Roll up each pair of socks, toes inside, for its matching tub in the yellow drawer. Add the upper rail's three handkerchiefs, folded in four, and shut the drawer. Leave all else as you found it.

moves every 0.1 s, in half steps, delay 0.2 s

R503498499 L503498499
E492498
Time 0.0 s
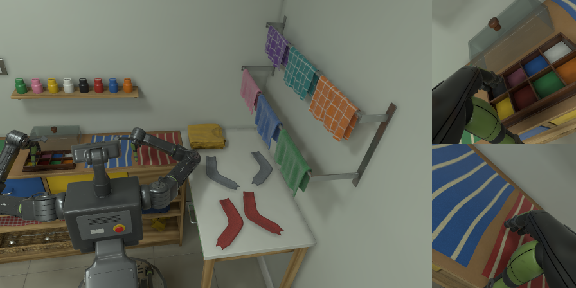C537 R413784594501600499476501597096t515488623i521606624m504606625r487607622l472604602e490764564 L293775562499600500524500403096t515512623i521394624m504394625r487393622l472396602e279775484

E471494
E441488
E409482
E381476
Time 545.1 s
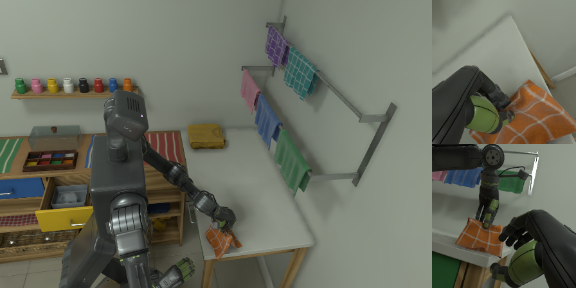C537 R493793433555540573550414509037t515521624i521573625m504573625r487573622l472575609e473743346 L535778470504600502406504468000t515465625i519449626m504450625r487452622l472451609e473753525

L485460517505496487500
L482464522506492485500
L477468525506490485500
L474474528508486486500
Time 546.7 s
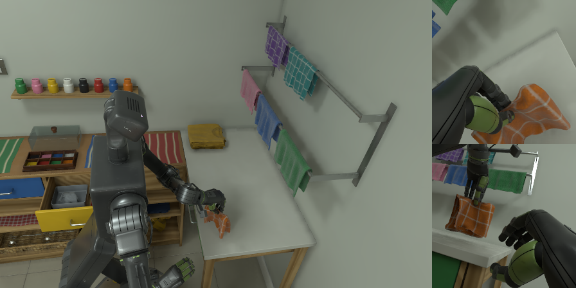C537 R493793433555540573550414509037t515521624i521573625m504573625r487573622l472575609e473743346 L526761481527595515417531454000t515465625i519449626m504450625r487452622l472451609e465759525

hold
hold
hold
hold
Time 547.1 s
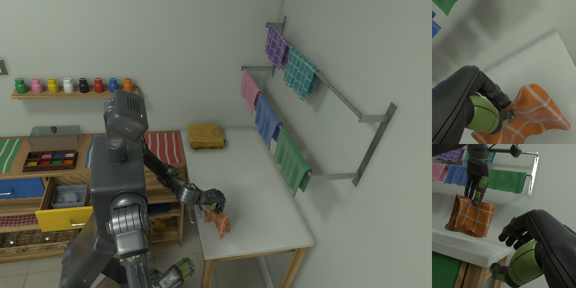C537 R493793433555540573550414509037t515521624i521573625m504573625r487573622l472575609e473743346 L526761481527595515417531454000t515465625i519449626m504450625r487452622l472451609e465759525

B500500501
B500500506
B500500515
B500500526
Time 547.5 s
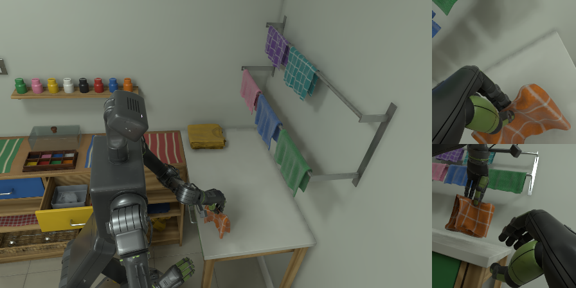C537 R493793433555540573549414510037t515521624i521573625m504573625r487573622l472575609e473743346 L526761482527595515417531454000t515465625i519449626m504450625r487452622l472451609e465759525

B500500535
B500500543
B500500551
B500500559
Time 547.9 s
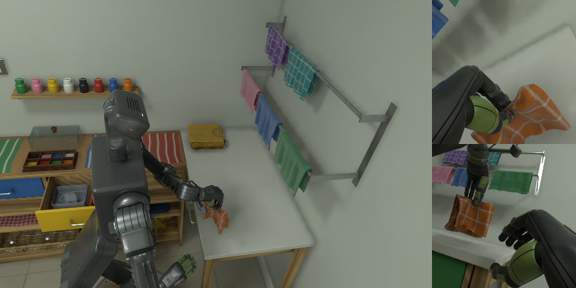C537 R494793438550540577549414513037t515521624i521573625m504573625r487573622l472575609e481743350 L524761488526595517420531448000t514465625i519449626m504450625r487452622l472451609e460759528

B500500565
B500500570
B500500575
B500500578
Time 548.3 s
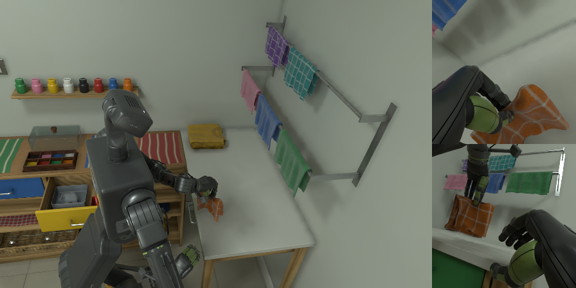C537 R496793450536540584546414521037t515521624i521573625m504573625r487573622l472575609e498743361 L517761505523595521431531435000t514465625i519449626m504450625r487452622l472451609e447759532

B500500580
B500500580
B500500580
B500500579
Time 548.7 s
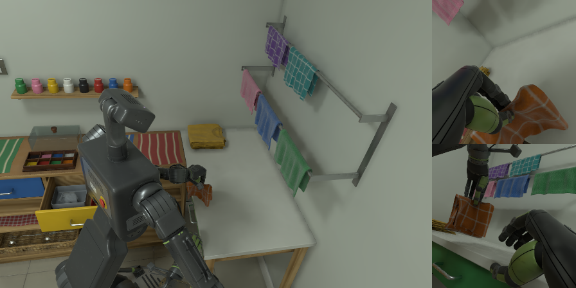C537 R496793466515540590539414531037t515521624i521573625m504573625r487573622l472575609e518743380 L503761524517595526448531421000t514465625i519449626m504450625r487452622l472451609e428759535

B500500576
B500500571
B500500566
B500500561
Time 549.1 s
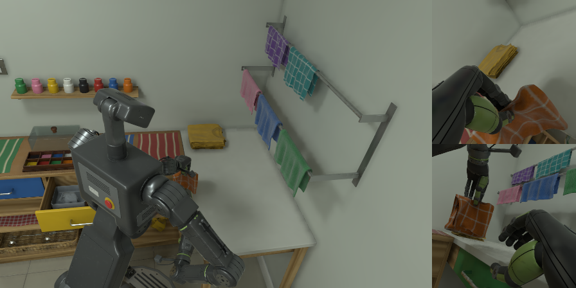C537 R491793482493540591531414540037t515521624i521573625m504573625r487573622l472575609e533743404 L484761540511595529468531410000t514465625i519449626m504450625r487452622l472451609e409759533

B500500554
B500500545
B500500537
B500500528
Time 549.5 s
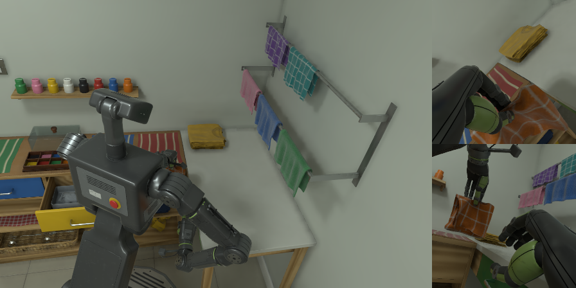C537 R485793493476540589523414545037t515521624i521573625m504573625r487573622l472575609e541743424 L467761550505595531485531406000t514465625i519449626m504450625r487452622l472451609e395759528

B500500519
B500500509
hold
hold
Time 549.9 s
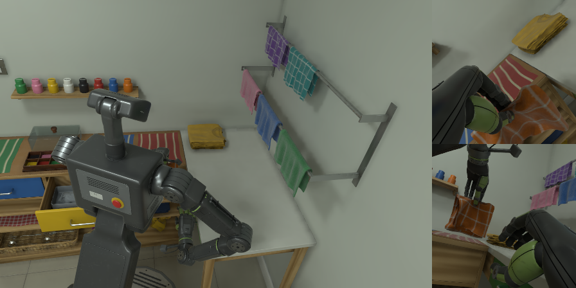C537 R481793498468540586519414547037t515521624i521573625m504573625r487573622l472575609e543743435 L458761553502595531494531405001t514465625i519449626m504450625r487452622l472451609e388759525

hold
hold
hold
hold
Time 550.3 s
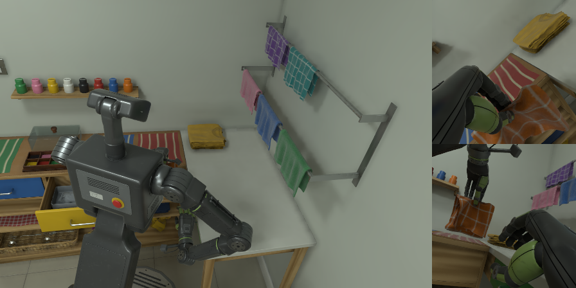C537 R481793499468540586519414547037t515521624i521573625m504573625r487573622l472575609e543743435 L458761553502595531494531405001t514465625i519449626m504450625r487452622l472451609e388759525

hold
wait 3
L481500506502500499500
L462500512506498500500
L441504519508498499500
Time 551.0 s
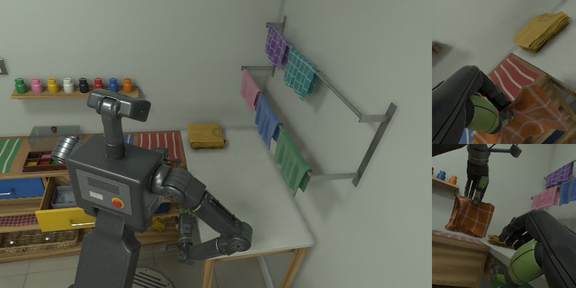C537 R481793499468540586519414547037t515521624i521573625m504573625r487573622l472575609e543743435 L458761553502595531494531405001t514465625i519449626m504450625r487452622l472451609e388759525

L427506521510496499500e427516477
L419508522510496499500e423524456
L418510520510496499500e419516459
L420510518511496501500e414498473
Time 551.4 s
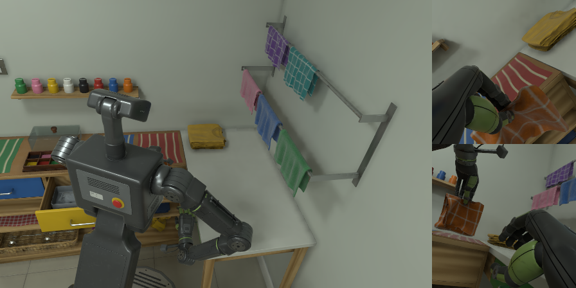C537 R481793499468540586519414547037t515521624i521573625m504573625r487573622l472575609e543743435 L446762557502593536496536407001t514465625i519449626m504450625r487452622l472451609e376760523

L419512516509494501500e410486481
L418514514508494499500e408480481
L417516510508494499500e407476478
L417516504506494500500e410470474
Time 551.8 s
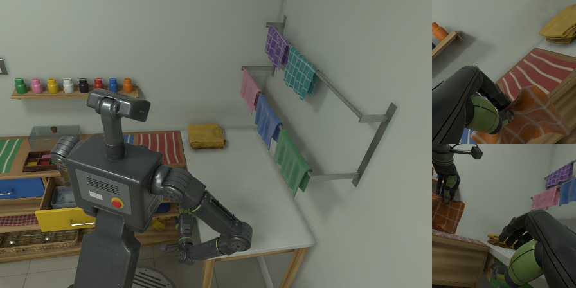C537 R481793498468540586518414547037t515521624i521573625m504573625r487573622l472575609e543743435 L429764561501590543499543410001t514465625i519449626m504450625r487452622l472451609e357761516

L418516499504494501500e414462473
L419520497505494503500e417458470
L420522494505494503500e421452471
L420524494504492501500e426448473
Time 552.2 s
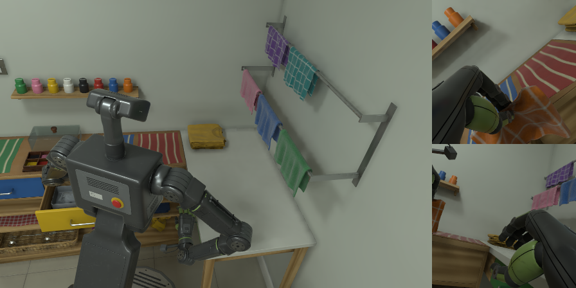C537 R481793499468540586518414547037t515521624i521573625m504573625r487573622l472575609e543743435 L411768563499588547503547412001t514465625i519449626m504450625r487452622l472451609e337754511

L420526492504492501500e431442476
L422528492504492501500
L424528491504492501500
L429526489502494499500
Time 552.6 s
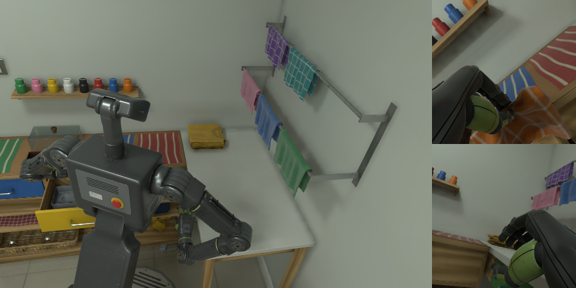C537 R480793498468540586518414547037t515521624i521573625m504573625r487573622l472575609e543743435 L393773561496586550507551414001t514465625i519449626m504450625r487452622l472451609e321742505

L439524488502494499500
L453518490
L467512494501496502500
L484506497
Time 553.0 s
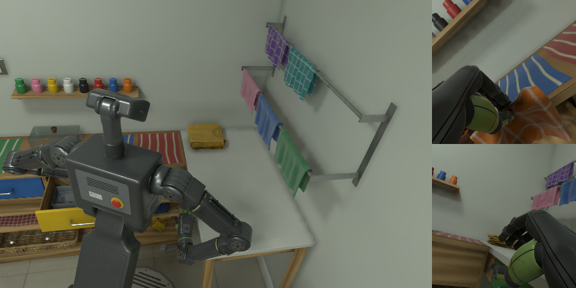C537 R480793498468540586518414547037t515521624i521573625m504573625r487573622l472575609e543743435 L378779559494585552511553416001t514465625i519449626m504450625r487452622l472451609e311730501

hold
L500500500
hold
hold
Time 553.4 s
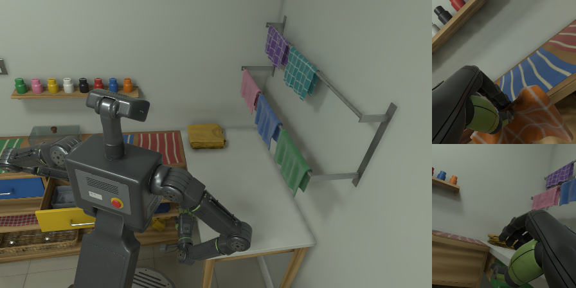C537 R480793498468540586518414547037t515521624i521573625m504573625r487573622l472575609e543743435 L374781558492585552512553416001t514465625i519449626m504450625r487452622l472451609e309727500

hold
hold
hold
hold
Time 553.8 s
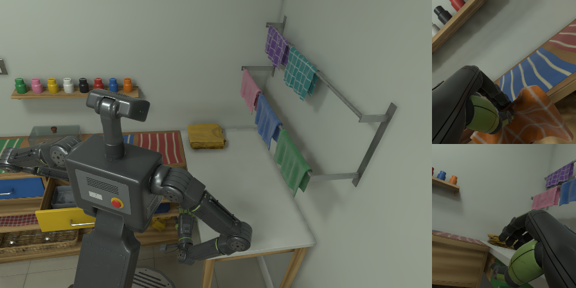C537 R480793498468540586518414547037t515521624i521573625m504573625r487573622l472575609e543743435 L373781558492585552512553416001t514465625i519449626m504450625r487452622l472451609e309727500

hold
hold
L502504493
L502512487
L501522479
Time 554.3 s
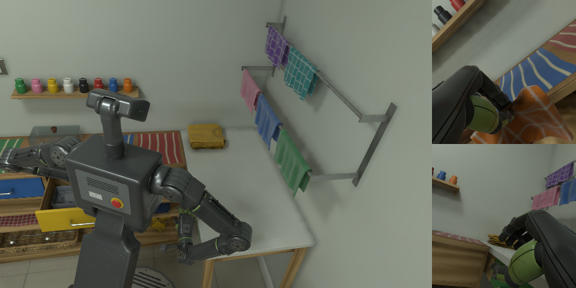C537 R480793498468540586518414547037t515521624i521573625m504573625r487573622l472575609e543743435 L374781558492585552512553416001t514465625i519449626m504450625r487452622l472451609e309727500

L502530472
L503534472
L504534473
L505534475499500498500
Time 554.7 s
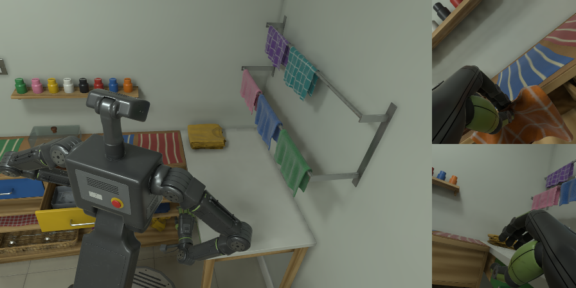C537 R480793498468540586518414547037t515521624i521573625m504573625r487573622l472575609e543743435 L374787553492585552512553416001t514465625i519449626m504450625r487452622l472451609e310730498

L505534475497500499500
L505534475496500499500e508516493
L504534480496500499500
L503534495496500499500
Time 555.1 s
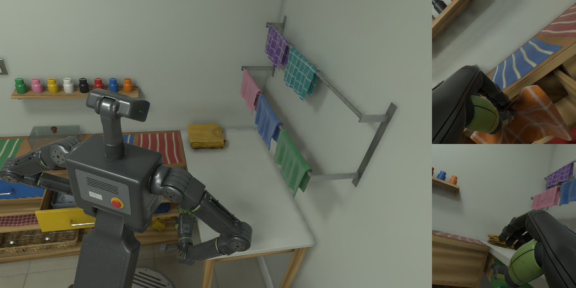C537 R480793498468540586518414547037t515521624i521573625m504573625r487573622l472575609e543743435 L375795548493585551512552415001t514465625i519449626m504450625r487452622l472451609e312735494

L500536506
L496532520
L495528529
L494526533
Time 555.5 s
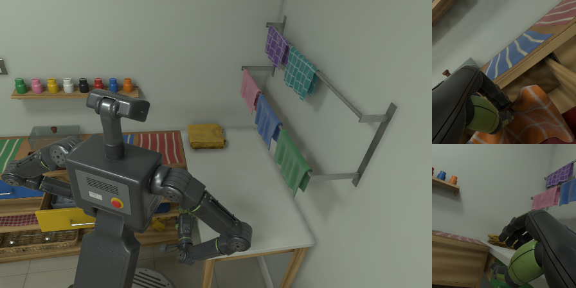C537 R480793498468540586518414547037t515521624i521573625m504573625r487573622l472575609e543743435 L375803547493587549513550414001t514465625i519449626m504450625r487452622l472451609e314738493

L492524534
L492524534498500501500
L493524536
L494526533496498499500
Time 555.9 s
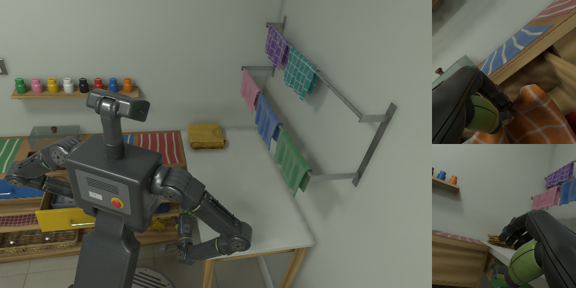C537 R480793498468540586518414547037t515521624i521573625m504573625r487573622l472575609e543743435 L373808554493587549513550414001t514465625i519449626m504450625r487452622l472451609e315740494

L495528529
L495530523496500499500
L496526520496500499500
L499520515
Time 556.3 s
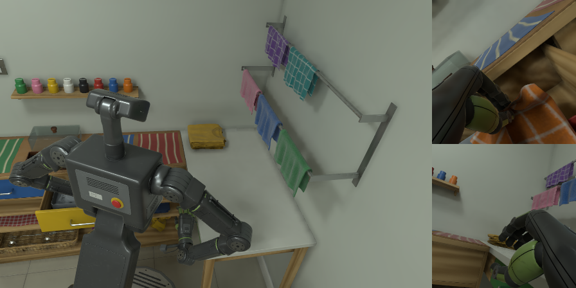C537 R480793498468540586518414547037t515521624i521573625m504573625r487573622l472575609e543743435 L372815561493588547513548413001t514465625i519449626m504450625r487452622l472451609e318742496

L499516509497500499500
hold
hold
L500498500
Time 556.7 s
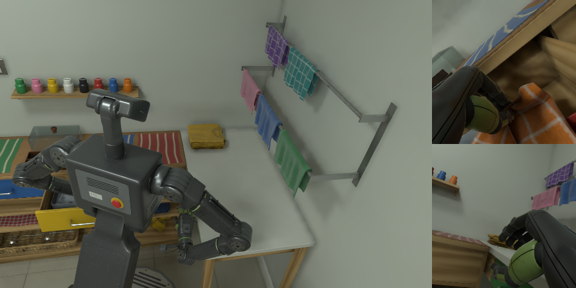C537 R480793498468540586518414547037t515521624i521573625m504573625r487573622l472575609e543743435 L372819564494589545514545412001t514465625i519449626m504450625r487452622l472451609e319744497

hold
L500500500
L501504502
L501508504498500501500
L501508504496500501500
L501508504e503500510
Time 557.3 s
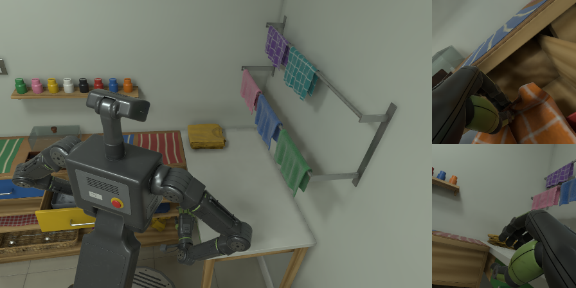C537 R480793498468540586518414547037t515521624i521573625m504573625r487573622l472575609e543743435 L372820564494589545513545412001t514465625i519449626m504450625r487452622l472451609e320744497

L501510504498502501500
L499510504
L502508506496500499500
L502508506
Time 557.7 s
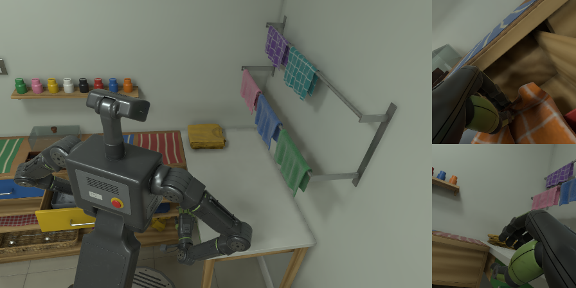C537 R480793498468540586518414547037t515521624i521573625m504573625r487573622l472575609e543743435 L372822565493590543513544411001t514465625i519449626m504450625r487452622l472451609e321745499

L499510504496500499500
L499510504
L500508506496500499500
L500508506
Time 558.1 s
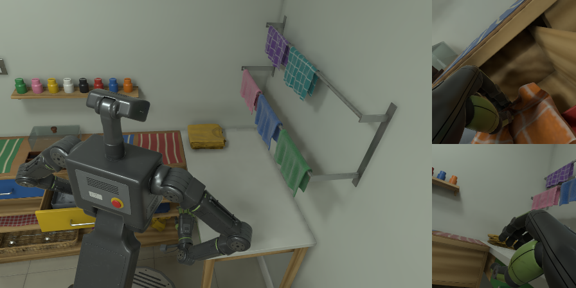C537 R480793498468540586518414547037t515521624i521573625m504573625r487573622l472575609e543743435 L372824566494591541513541410001t514465625i519449626m504450625r487452622l472451609e321746499

L500508506496500499500
L502508506496500499500
L500506506496500499500
L500506506
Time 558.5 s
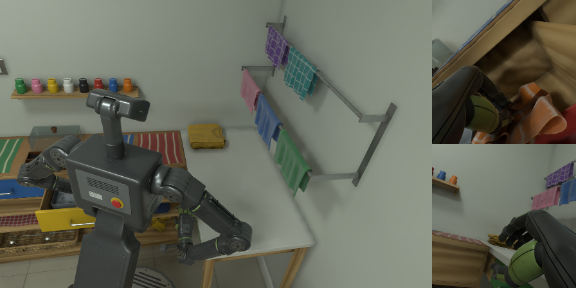C537 R480793498468540586518414547037t515521624i521573625m504573625r487573622l472575609e543743435 L372827567494592538513538409001t514465625i519449626m504450625r487452622l472451609e322746500

L500508506498500501500
L500508506
L501508508497500499500
L499508509
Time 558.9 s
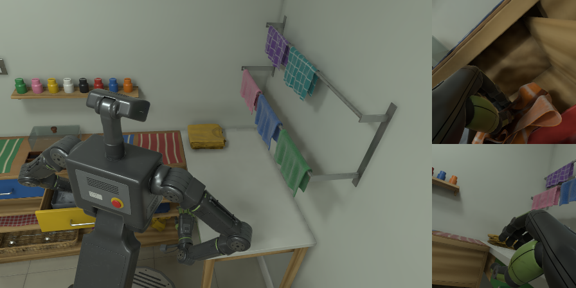C537 R480793498468540586518414547037t515521624i521573625m504573625r487573622l472575609e543743435 L372829568494593536513536408001t514465625i519449626m504450625r487452622l472451609e323747501

L499506509498500501500
L498506507
L498506507
L500506506
